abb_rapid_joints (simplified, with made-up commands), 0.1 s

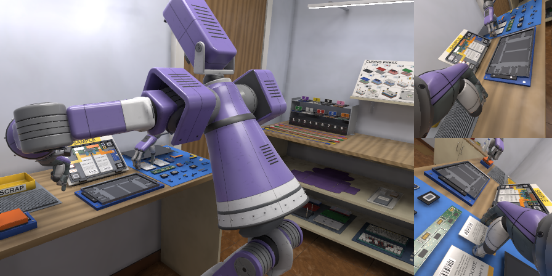R joints 84 28 -58 67 90 -72 -64, 562 -86 819, 0 0 -100, 1 100 0, 63, tips 15 8 124, 24 86 126, 6 86 125, -10 40 66. L joints 53 89 -45 110 105 -40 -37, 426 348 877, 0 0 -100, -71 71 0, 0, tips 21 -44 80, 17 -46 124, 7 -43 74, -10 -40 66. Torso joints 414. Base. Camera -536 728 1316, 64 -72 -25, -74 -67 5
T_ROB_R: MoveAbsJ [83.5,27.8,-58.2,66.9,90.2,-72.1,-64.4], v10, fine, tool0;
T_ROB_R: g_MoveTo 62.5;
T_ROB_R: Set_thumb [15.2,8.1,124.4];
T_ROB_R: Set_index [23.8,85.7,125.6];
T_ROB_R: Set_middle [6.1,85.7,125.3];
T_ROB_R: Set_ring [-10.0,40.0,66.4];
T_ROB_L: MoveAbsJ [53.4,89.3,-45.1,109.8,104.8,-39.7,-36.5], v10, fine, tool0;
T_ROB_L: g_MoveTo 0.0;
T_ROB_L: Set_thumb [21.0,-44.0,80.3];
T_ROB_L: Set_index [17.4,-46.4,124.1];
T_ROB_L: Set_middle [6.6,-43.3,73.9];
T_ROB_L: Set_ring [-9.7,-39.9,66.1];
Set_torso [413.8];
Set_base [0.0,0.0,0.0];

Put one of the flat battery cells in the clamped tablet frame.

T_ROB_R: g_MoveTo 52.9;
T_ROB_R: Set_thumb [15.2,13.1,124.4];
T_ROB_R: Set_index [23.8,81.7,125.6];
T_ROB_R: Set_middle [6.1,80.8,125.3];
T_ROB_R: Set_ring [-10.0,40.0,66.2];
T_ROB_L: Set_thumb [21.8,-44.3,80.4];
T_ROB_L: Set_index [17.4,-48.4,124.7];
T_ROB_L: Set_middle [6.6,-43.3,73.8];
T_ROB_L: Set_ring [-9.4,-40.6,66.3];
Set_base [0.0,-0.1,0.0];
